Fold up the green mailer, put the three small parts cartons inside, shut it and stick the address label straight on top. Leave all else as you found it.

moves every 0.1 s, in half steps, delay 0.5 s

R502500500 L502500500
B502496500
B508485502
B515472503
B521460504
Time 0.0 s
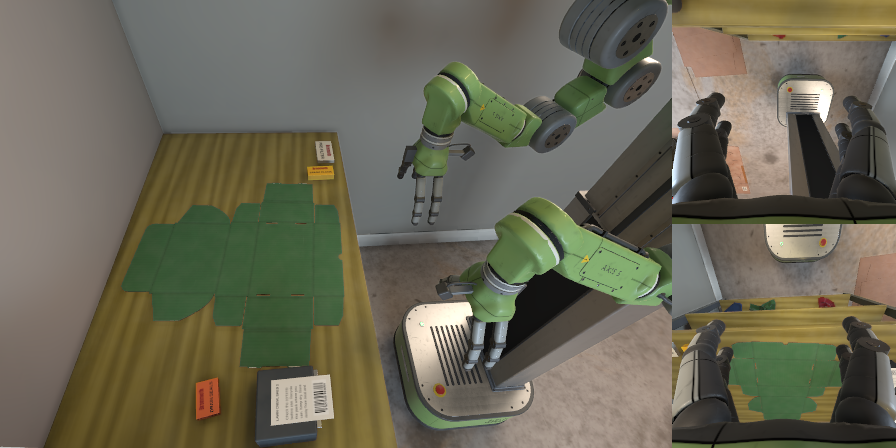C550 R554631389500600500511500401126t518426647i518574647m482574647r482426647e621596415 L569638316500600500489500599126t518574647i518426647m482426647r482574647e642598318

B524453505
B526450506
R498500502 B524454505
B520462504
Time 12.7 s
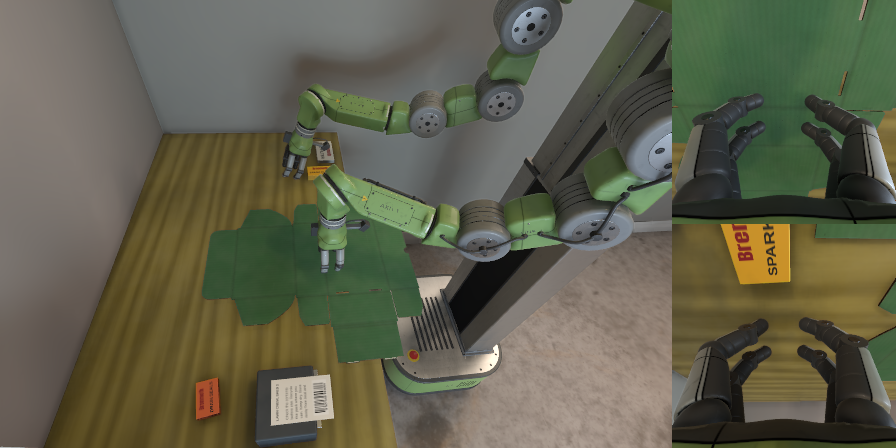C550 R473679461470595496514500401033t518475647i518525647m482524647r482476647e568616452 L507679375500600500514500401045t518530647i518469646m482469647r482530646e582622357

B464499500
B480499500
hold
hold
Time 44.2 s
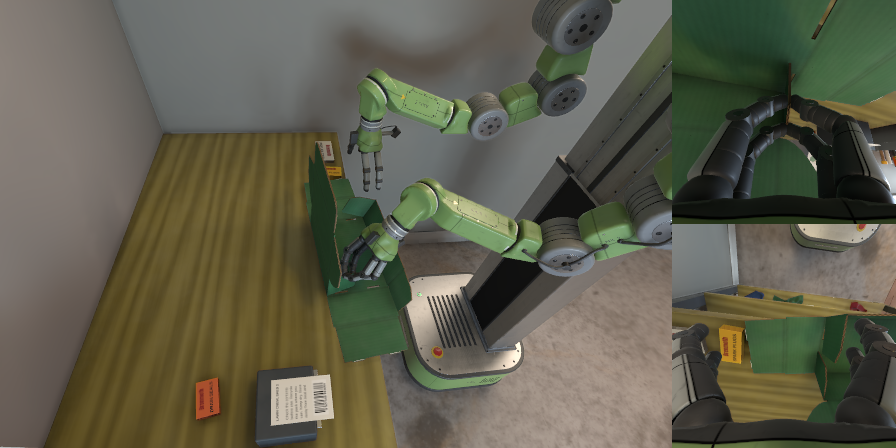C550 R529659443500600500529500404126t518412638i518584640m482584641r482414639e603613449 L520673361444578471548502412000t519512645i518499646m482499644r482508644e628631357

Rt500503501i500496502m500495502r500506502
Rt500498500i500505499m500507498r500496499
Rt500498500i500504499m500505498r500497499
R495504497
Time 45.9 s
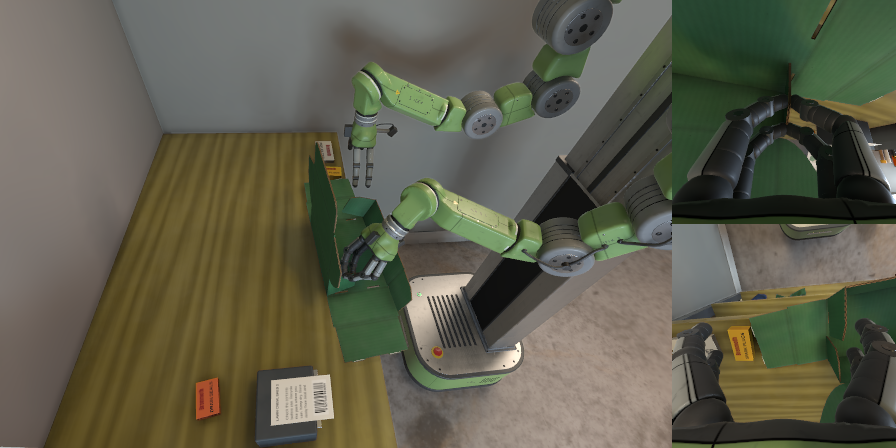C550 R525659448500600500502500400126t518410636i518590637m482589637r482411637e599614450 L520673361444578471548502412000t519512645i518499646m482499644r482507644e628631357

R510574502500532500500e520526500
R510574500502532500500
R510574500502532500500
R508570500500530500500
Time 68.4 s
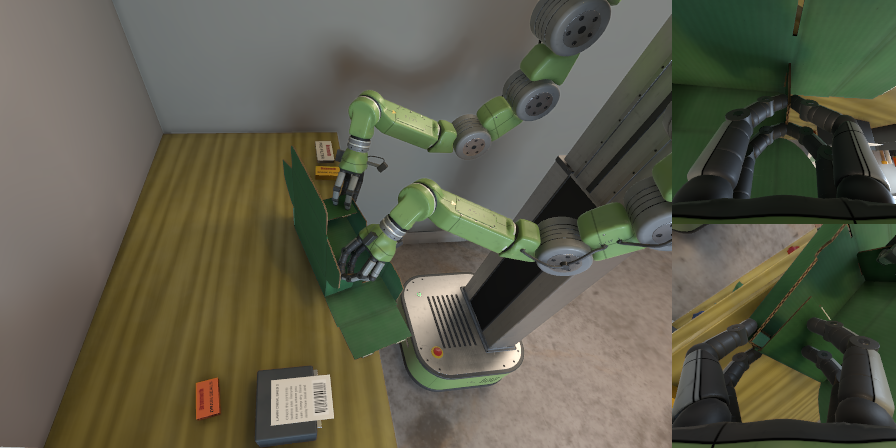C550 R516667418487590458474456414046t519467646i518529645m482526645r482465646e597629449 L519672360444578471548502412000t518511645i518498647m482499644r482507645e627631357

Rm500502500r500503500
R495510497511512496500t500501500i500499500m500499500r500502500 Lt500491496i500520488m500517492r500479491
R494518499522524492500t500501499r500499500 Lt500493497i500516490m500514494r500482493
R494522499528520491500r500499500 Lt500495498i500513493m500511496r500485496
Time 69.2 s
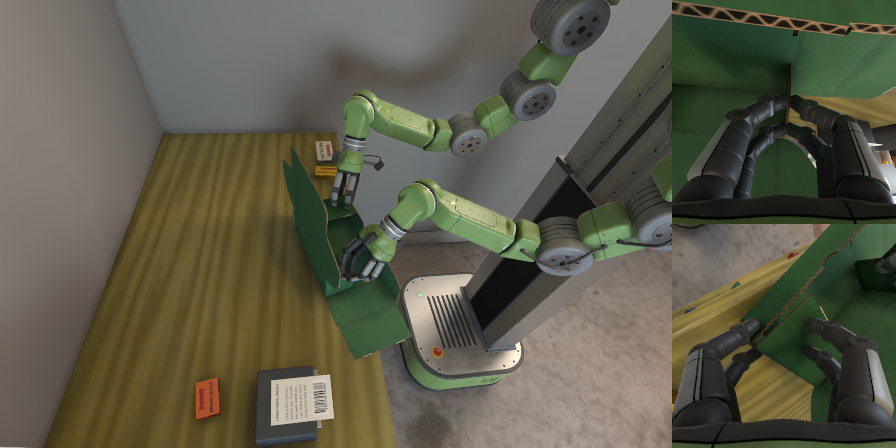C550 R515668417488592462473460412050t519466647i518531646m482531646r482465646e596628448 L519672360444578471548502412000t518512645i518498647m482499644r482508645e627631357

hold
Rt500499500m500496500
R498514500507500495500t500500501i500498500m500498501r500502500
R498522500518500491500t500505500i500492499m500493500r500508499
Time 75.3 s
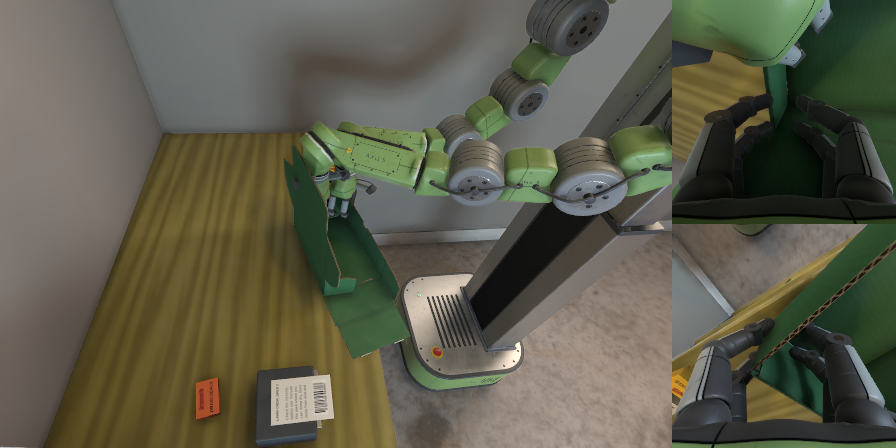C550 R515682420500600499465499407002t520484643i518502639m482513644r482486643e590625441 L492664407488597523531525408024t518520647i518480647m482480646r482520647e574598372

L506496499
L506496499
hold
L504498501
hold
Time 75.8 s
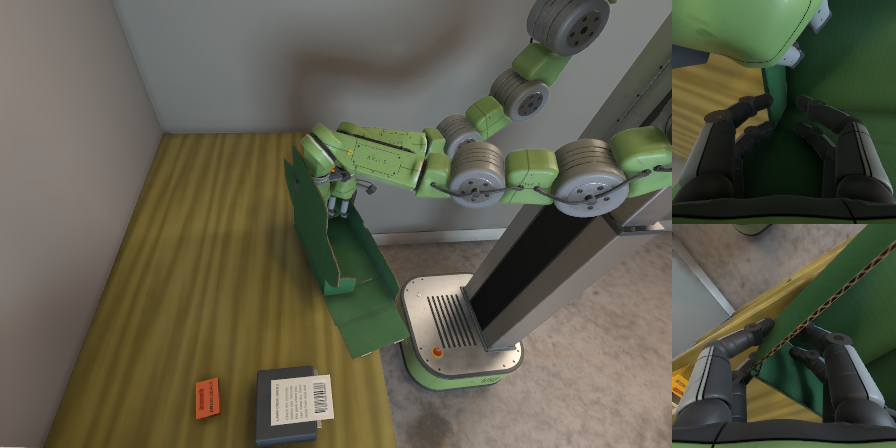C550 R515682420500600500464500407002t520484643i518501639m482513644r482486643e589625441 L492665407488597523531526408024t518520647i518480647m482480646r482520647e574599372

hold
L502504500
L500510502
L500518500
L504526499
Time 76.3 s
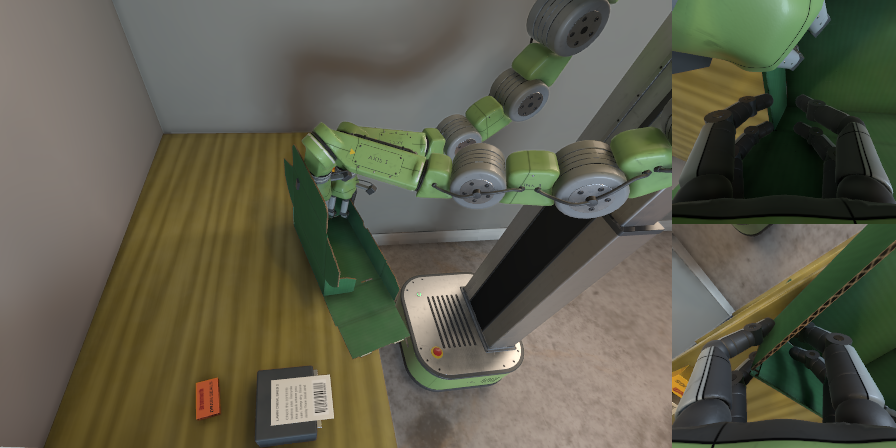C550 R515682420500600500464500407002t520484643i518501639m482513644r482486643e589625441 L493664407488597523531526408024t518520647i518480647m482480646r482520647e575599372

R504510501 L509532496
R504518501 L516546493
R504522501 L516550493
L516548493
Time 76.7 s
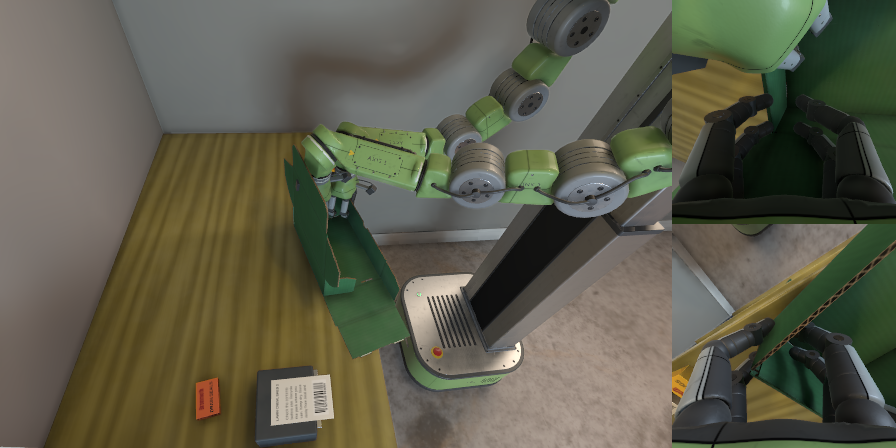C550 R515682420500600500464500407002t520484643i518501639m482513644r482486643e589625441 L493667408488597523531526408024t518520647i518480647m482480646r482520647e574599372

Ri500477486m500466478 Li500500503m500503500
hold
Li500495503m500510501
R504524501 L515546497493502493500i500493503m500511501
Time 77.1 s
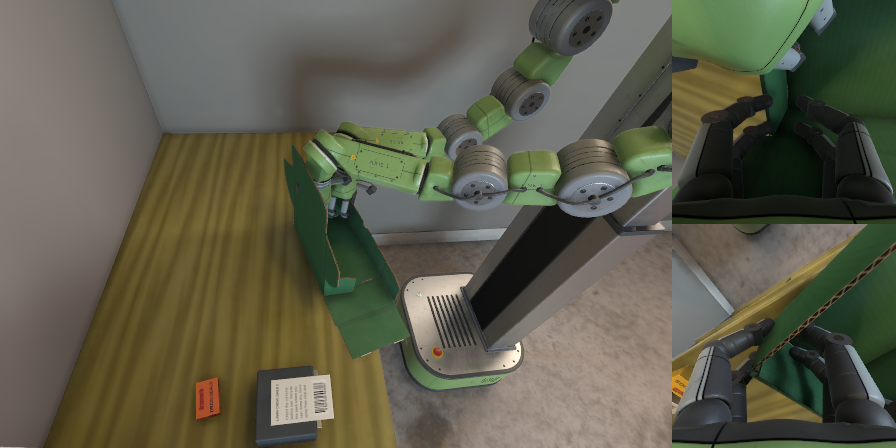C550 R515682420500600500464500407002t520484643i518501638m482513644r482486643e589625441 L493667408485596525530529409025t518520647i518479644m482478646r482520647e575600371

R504528501 L519560496i500492503m500512501
R504530501 L522566494m500513501
Li500490504m500515501
Li500490503m500517500
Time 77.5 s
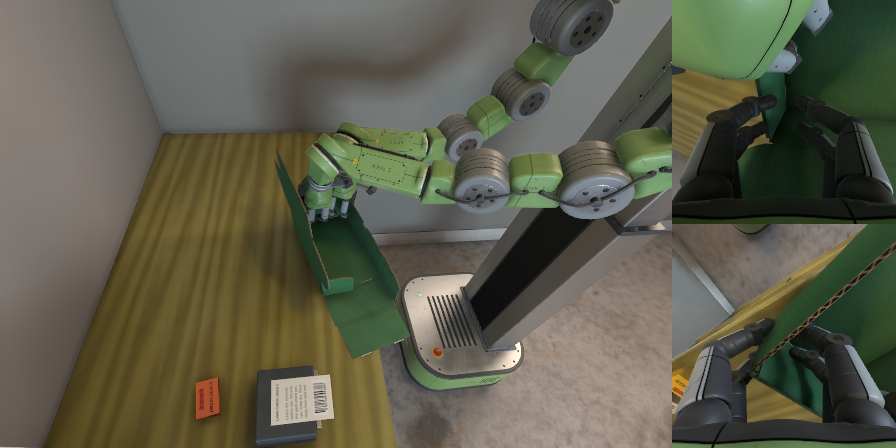C550 R515682420500600500464500407002t520484643i518501638m482513644r482486643e589625441 L493669407485595526530529409020t518520647i518485645m482473646r482520647e576602371

Li500489503m500519500
Li500489503m500520499
R504526501 L517554497i500488503m500522499
R504520501 L511536498i500487503m500523499
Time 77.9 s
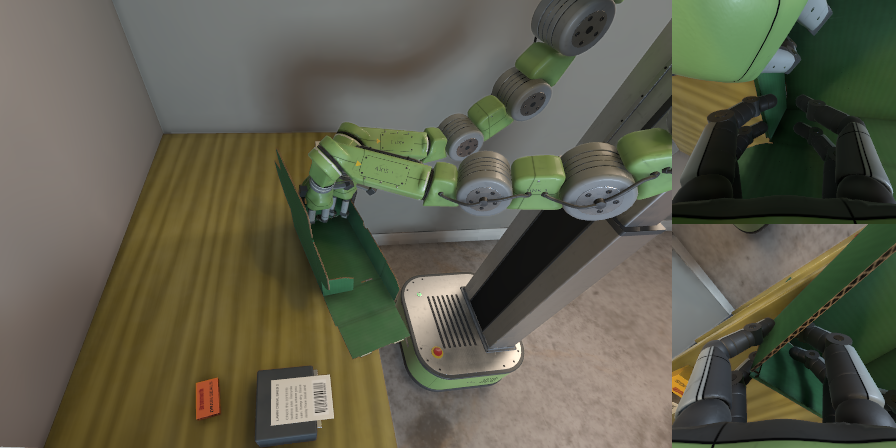C550 R515682420499600500464500407002t520484643i518501638m482513644r482486643e588625441 L493669407482595527529531409020t518520647i518484646m482472646r482520647e577603370

R504512501 L506520499i500487503m500525498
R504506501 L502504500i500487502m500526496
R504504501 L500492500495494487500i500486502m500525495
Ri500476485 L500478500499488484500m500524493
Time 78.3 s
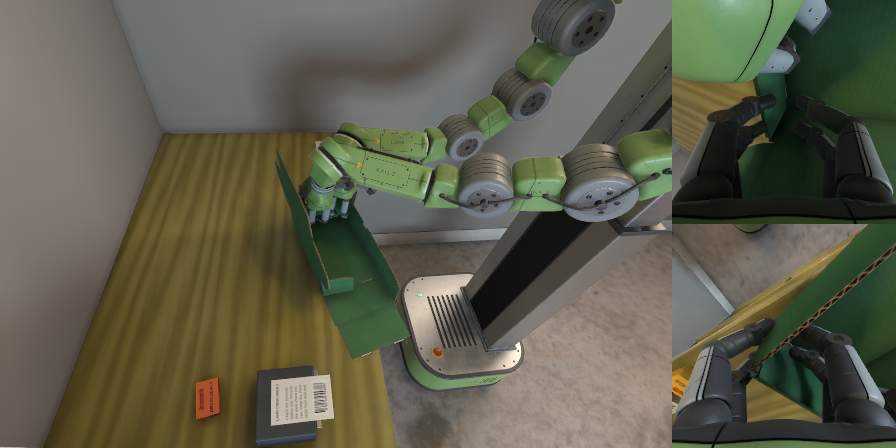C550 R515682420499600500464500407002t520484643i518501638m482513644r482486643e588625441 L493669407482595527529531410021t518520647i518483647m482472647r482520647e577604370

L502478500501488486500i500486503m500523492
L504490503i500497501m500513494
Li500507498m500490501
Li500510498m500483504
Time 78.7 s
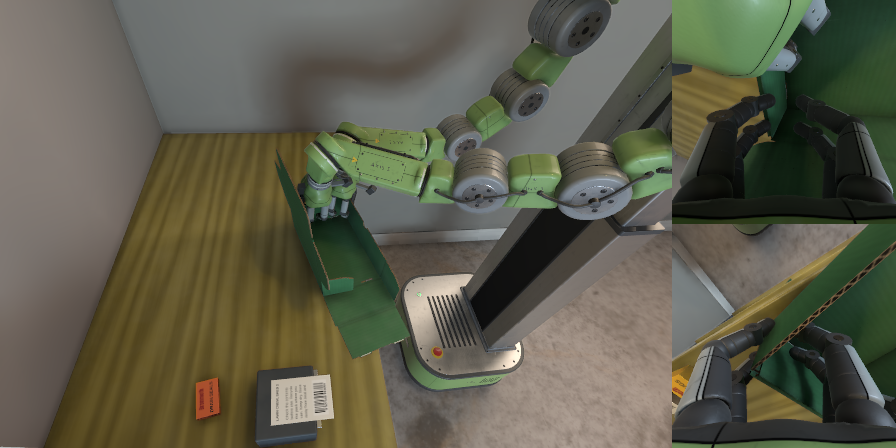C550 R515682421501600500465500406002t520484643i518501639m482513644r482487643e589625441 L493667407488596525530528409023t518520647i518482646m482478650r482520647e575600371

Li500508498m500484503
Lm500490502
R504504499
hold
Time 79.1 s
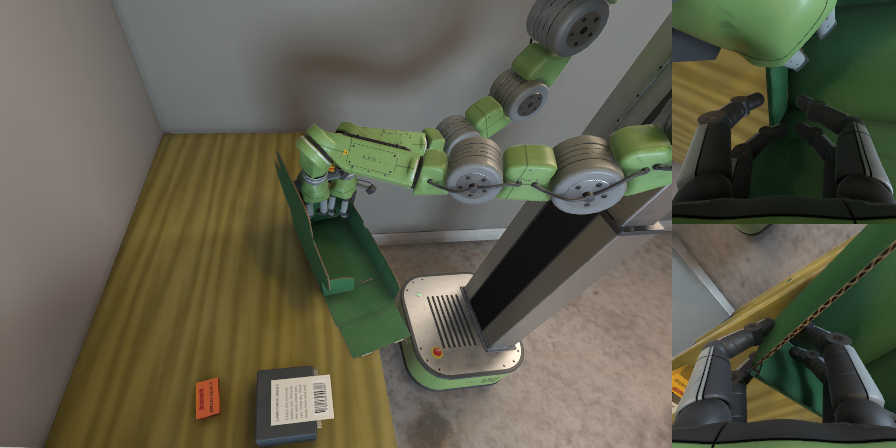C550 R515682421500600500465500406002t520484643i518501639m482513644r482487643e589625441 L492664408492597525537526411032t518520647i518472649m482497643r482520647e572596372

hold
hold
Ri500476484
hold
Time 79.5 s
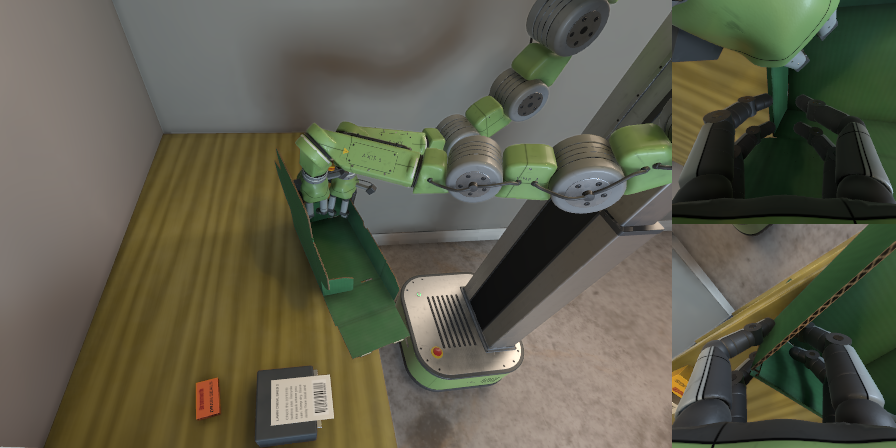C550 R515682421500600500465500406002t520484643i518501639m482513644r482487643e589625441 L493664408492597525537526411025t518520647i518480647m482480647r482520647e572595372

hold
L504508499
L505516497
L505520497
L507518497
R504508501 L511524496
R504510501 L513530495m500501500
R504512501 L513532495m500502500
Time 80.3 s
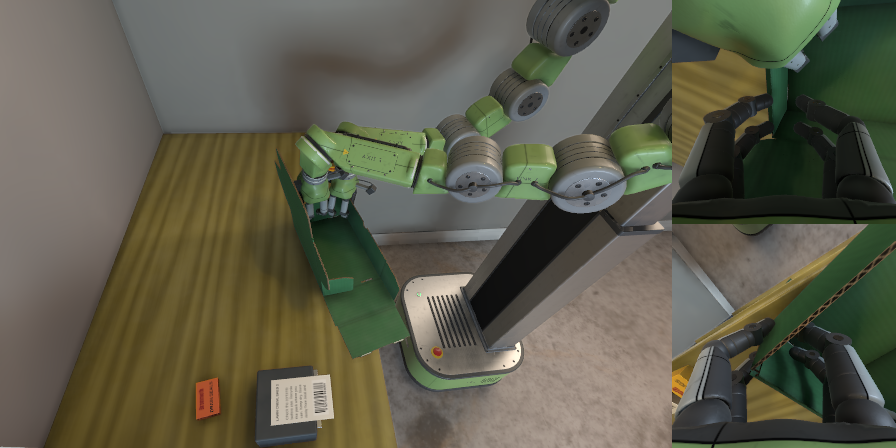C550 R515682421500600500465500406002t520484643i518501639m482513644r482487643e589625441 L493666408492597525537526411025t518520647i518480647m482480647r482520647e572596372

L513530495
Li500503501m500504500
Li500504501
L513530495i500505501m500505500
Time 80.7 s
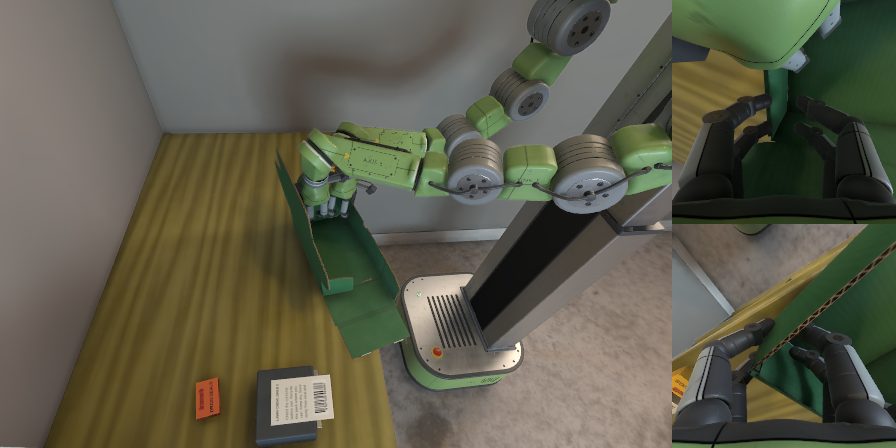C550 R515682421500600500465500406002t520484643i518501639m482513644r482487643e589625441 L493667408490596526537528411026t518520647i518478646m482478646r482520647e572597372

R504516501 L516540493
R504520501 L520550490i500506500m500506500
R504526501 L525558489i500507500
R504530501 L527566489m500508500
R504530501 L524568491i500510500
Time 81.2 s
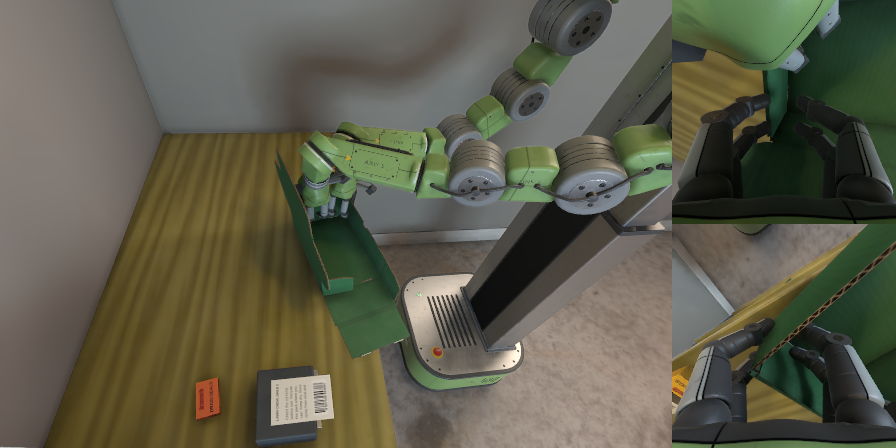C550 R515682421500600500465500407002t520484643i518501639m482513644r482486643e589625441 L493667408490596527536529411027t518520647i518477647m482477646r482520647e572597371

Li500511500m500511500
Li500512500
Li500513499m500513499
R504532501 L524568493i500514499
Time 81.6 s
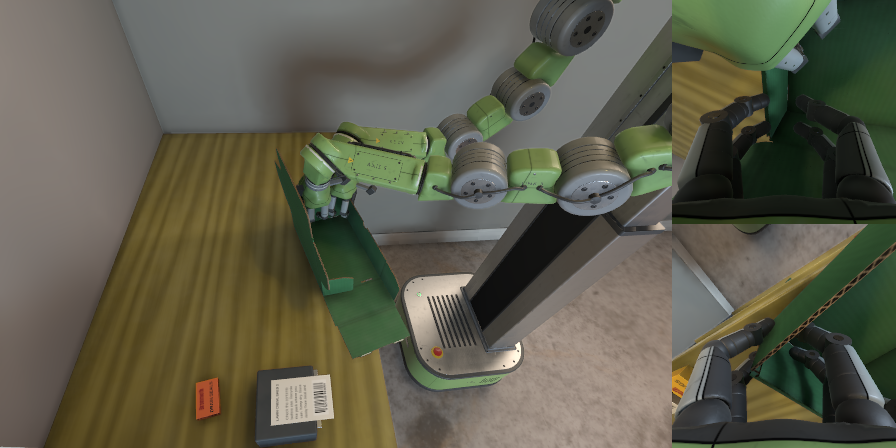C550 R515682421499600500464500407002t520484643i518501639m482513644r482486643e589625441 L493668407488595529536531412029t518520647i518475647m482476647r482520647e574599370

R504536501 L527570489i500515499m500514499
R504540501 L529574486i500516499m500515498
R504542501 Li500517498m500516498
Li500519497m500518497
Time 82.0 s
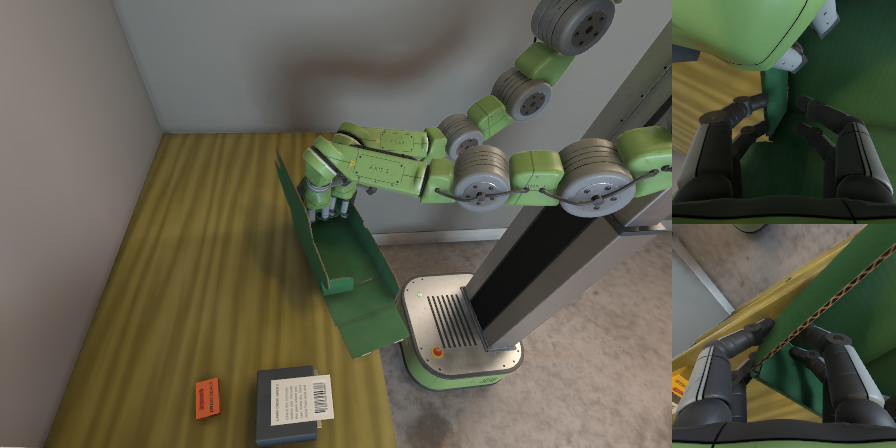C550 R515682421499600500464500407002t520484643i518501639m482513644r482486643e588625441 L493668407487595530536533413030t518520647i518475647m482475647r482520647e574600370

Li500521497m500520496
Li500522496m500521495
Li500523496m500522495
R504546501 L529576488i500524495m500522494
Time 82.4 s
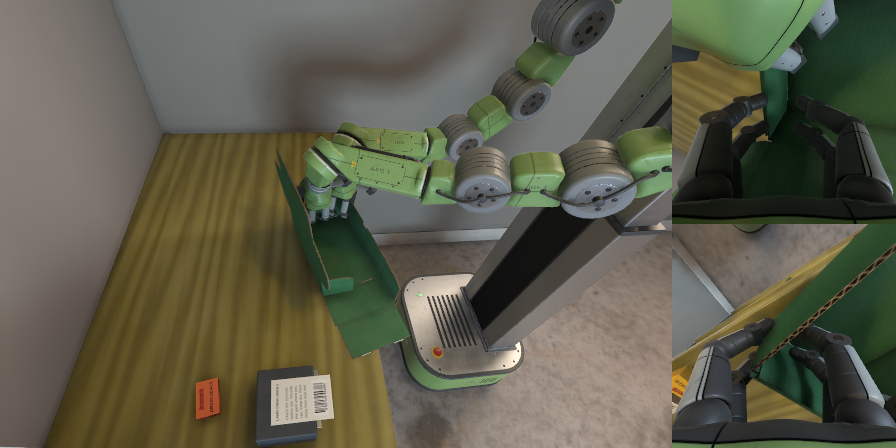C550 R515682420499600500464499407002t520484643i518501638m482513643r482486643e588625441 L493668407486594531536533413031t518520647i518473648m482474648r482520647e574601369

R504550501 L532580484i500524495m500523494
Li500525494m500524493
Ri500478486 Li500526494m500525493
Li500528493m500526492
Li500529492m500527491
R490506498500500498500 L490508498500500498500m500528491
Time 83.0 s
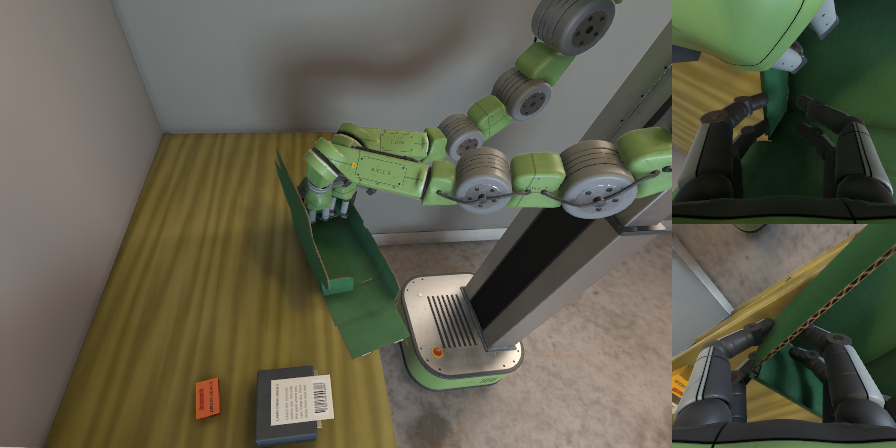C550 R515682420499600500465499406002t520483643i518501638m482513643r482486643e588625441 L493668407486594531536534413030t518520647i518474648m482475648r482520647e575601369

Li500530491m500528490
R492508500 Li500525491m500523491
Li500518493m500497501
Li500516493m500483506
Li500515493m500480507
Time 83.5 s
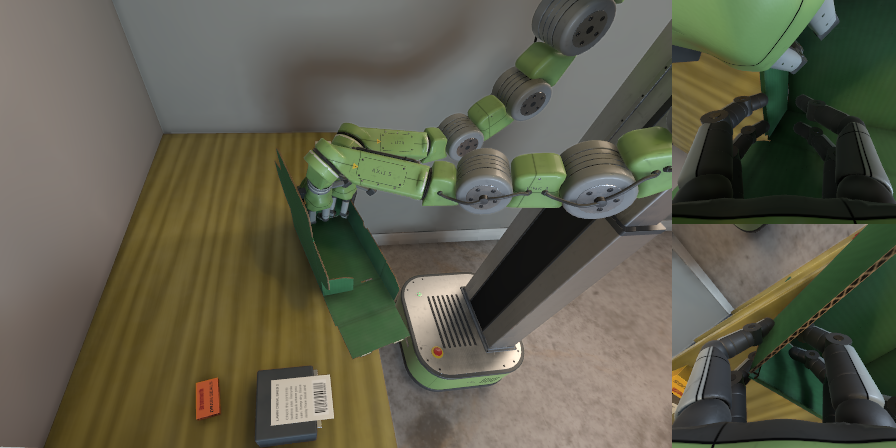C550 R515682420499600500465500406002t520483643i518501638m482513643r482486643e588625440 L493668407486594532537535414029t518520647i518475648m482476648r482520647e575601368

R504510503 L515520489487500491500i500514494m500486504
R504512503 L518528483482498488500i500513494
R504518503 L522538484484498489500i500514494
R504524503 L524550484i500515494
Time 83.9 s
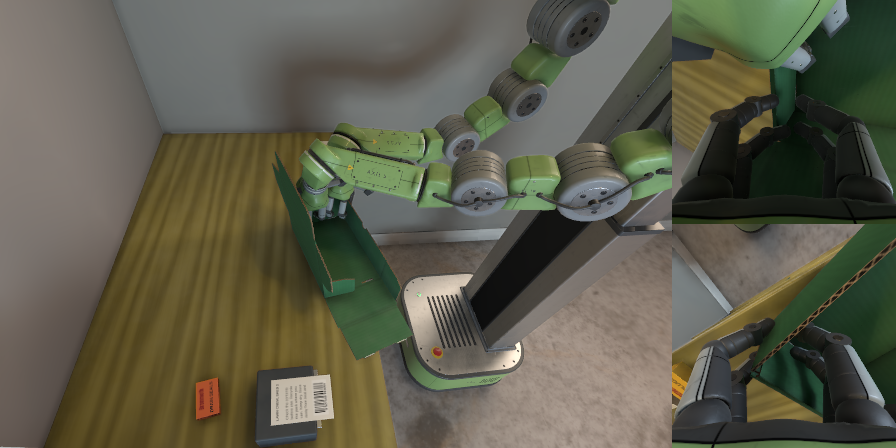C550 R514682420500600500466500406001t520484643i518501639m482514644r482487643e588625440 L491667407485593533537537415018t518520647i518486646m482498641r482520647e575601369

R503530505 L526560483i500516495
R503536505 L530566484
L528566485
L527566489i500521496
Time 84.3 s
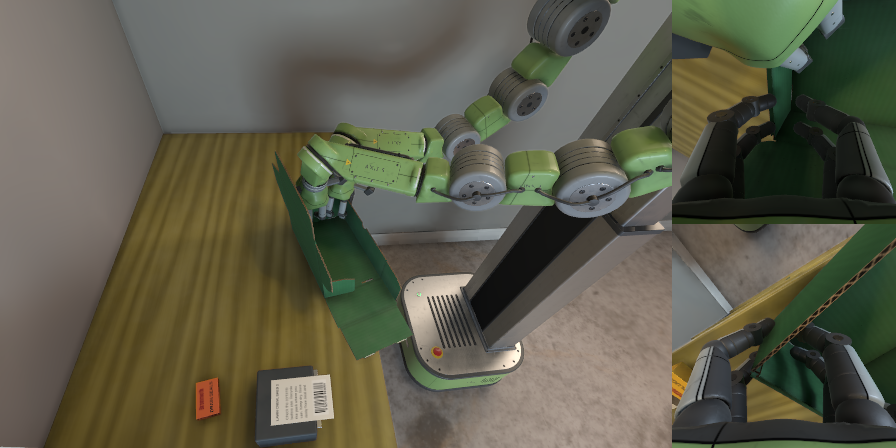C550 R514682420499600499466499406001t520484643i518501639m482514644r482487643e588625440 L491667406489595528540530413023t518520647i518482646m482481646r482520647e572597370

Li500522496m500506500
Li500523495m500508500
Rt498521490i500478487m500466479r500531482 Li500524495m500509500
R503532505t498516493i500484492m500472484r500524487 Li500525495m500510500
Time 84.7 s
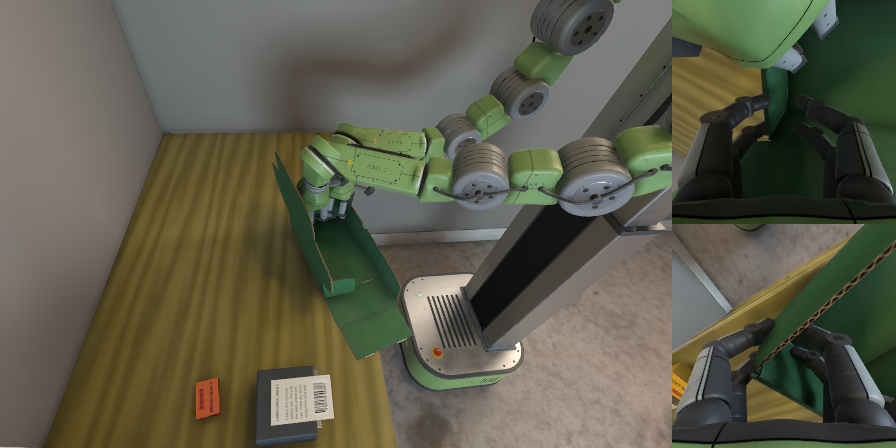C550 R514682420499600500466499406002t520484643i518501638m482514644r482487643e587624440 L492668405487595528540531414028t518520647i518476646m482476647r482520647e573599369

R503528505t498512495i500489495m500477488r500520490 L526568493i500526495m500511499
R503524505t498509497i500492498m500480491r500516493 L526570491i500526495m500511499
R504518503t498508498i500494499m500482492r500513495 L526572491i500526494m500511499
Rt499506499i500495499m500483493r500511496 Li500526494m500511499
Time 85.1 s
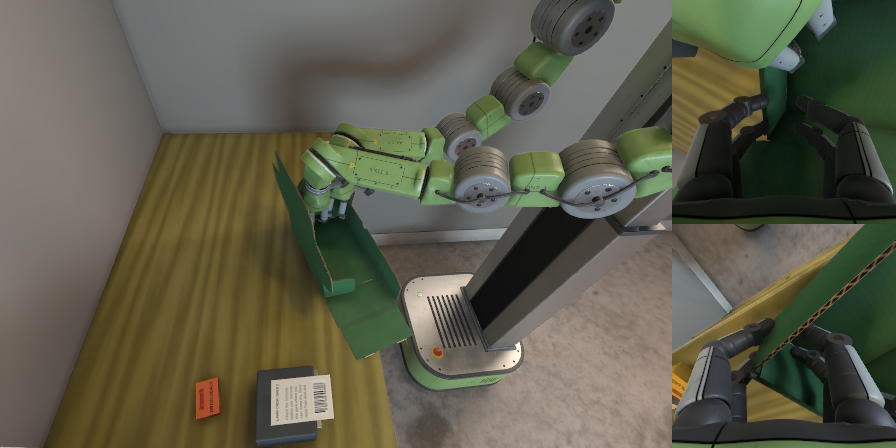C550 R514682420499600500466499406002t520484643i518501638m482514644r482487643e587624440 L492668405486595529540532414029t518520647i518476646m482475647r482520647e574600369

R502518502i500495499m500484493r500510496 L529572489m500511499
Rt499505499i500496499r500509497 Lm500511499
Rm500485494 Li500525494
Rt499504499r500508497 Lm500512498
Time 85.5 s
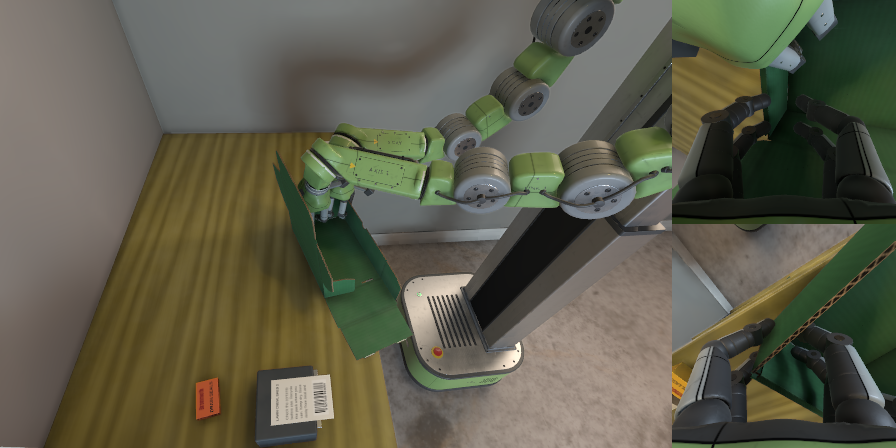C550 R514682420499600500466500406002t520484643i518502639m482516644r482488643e587625440 L492668405486594530540533414027t518520647i518478646m482477647r482520647e574600369

Ri500497499m500486494
R502516502r500507497 L525560489i500526494
R502512502 L520542492m500512498
R502508502 L513524495m500513497
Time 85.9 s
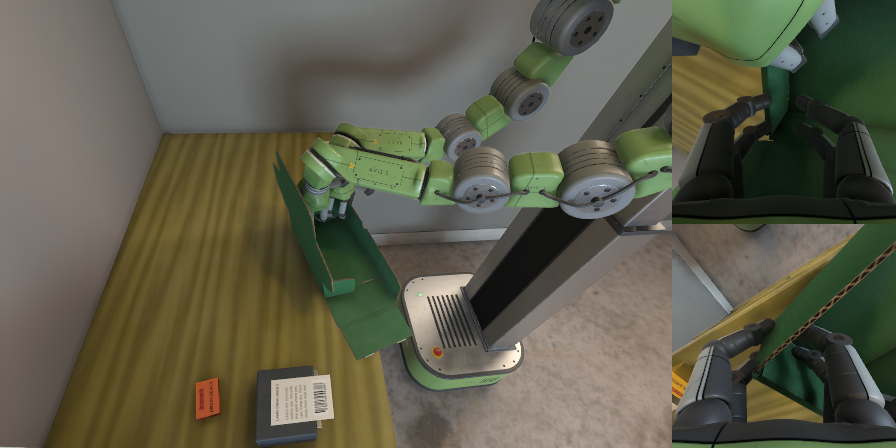C550 R514682420499600500465500406003t519484643i518503640m482516645r482487643e587625440 L492668405486594530540533414025t518520647i518479646m482478647r482520647e574600369

R502504502 L507508495
R502502502 L507488493i500523492
L508464489i500512495m500497500
R510502500500504502500 L526452475492502500500i500486503m500491502
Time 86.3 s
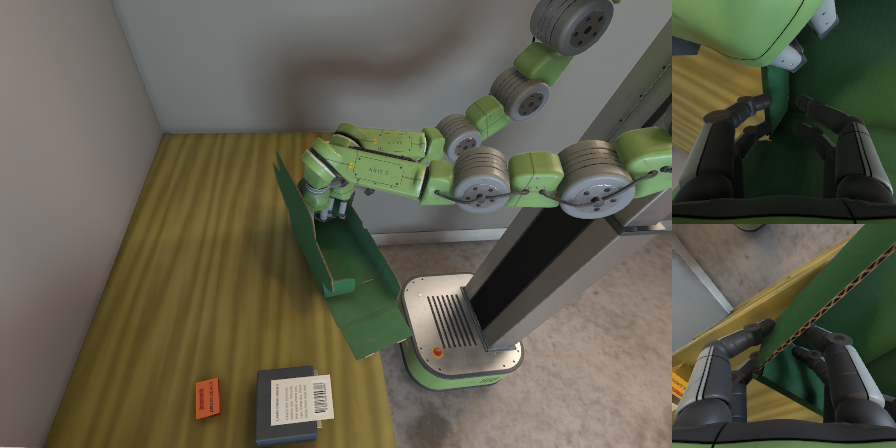C550 R514682420499600500465500406003t519484643i518503640m482517645r482488643e588625440 L492667405487595530540532414025t518520647i518480647m482479647r482520647e573599369

R521502498500508502500 L562474447486506497500i500479505
R527502495500510502500t499503499m500487495 L583488431483510494500i500482504m500494501
R529502496500510500500 L588492426481510492500i500489502
R527504495500510500500 L589494424481508492500i500495501
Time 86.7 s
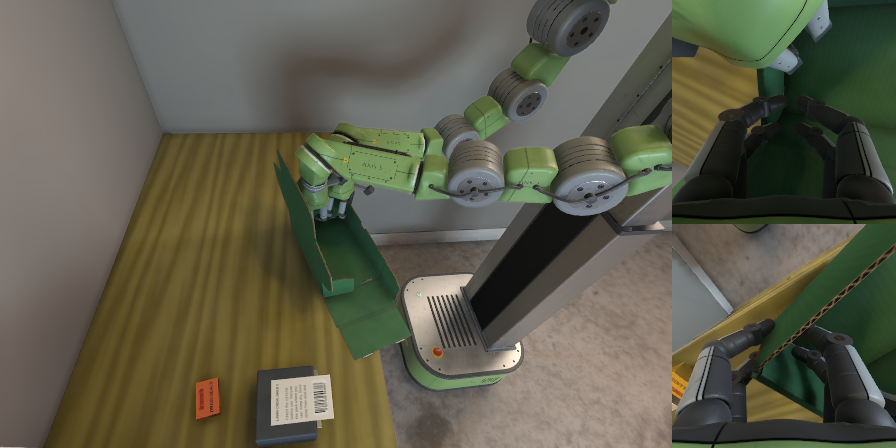C550 R513682420500600500465500406003t519484643i518503640m482516644r482487643e588625441 L492665405491596525541527413003t518520647i518502642m482490645r482520647e573596370

R526504495500510500500t499499501i500501501m500495499r500502500 L585496423481508492500
R526504495500510500500t499500500i500499500m500493498r500504499 L583496423481508492500
R527504495502510500500t499502499i500497499m500491496r500507498 L583496423484508491500e560522477
R527504495502510500500t499504498i500495498m500488495r500509497 L581500421490504490500
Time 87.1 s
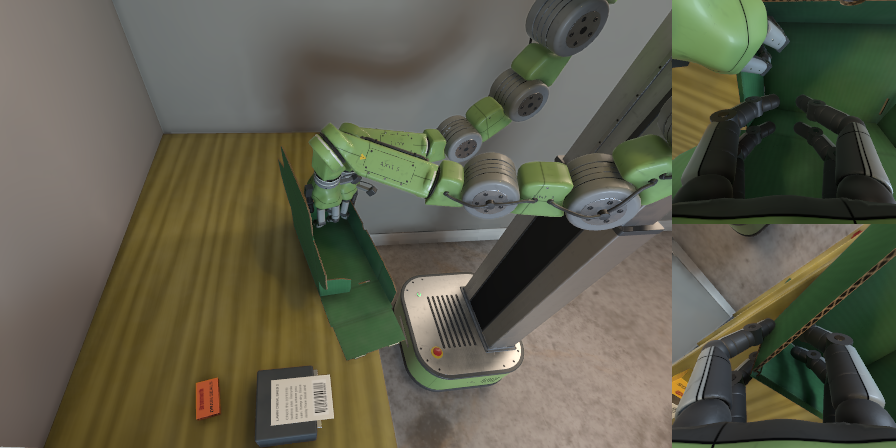C550 R517682420499600500460499408004t519484643i518503640m482515644r482486643e592627441 L505660393494598516537517409021t518520647i518483646m482481647r482520647e586604365

R527504497500510500500 L577502414496500489500
R527504497500510502500m500490496 L573504411500498488500
R526502495500510502500 L573504411500498488500
R527502495500510500500 L573504413500498488500
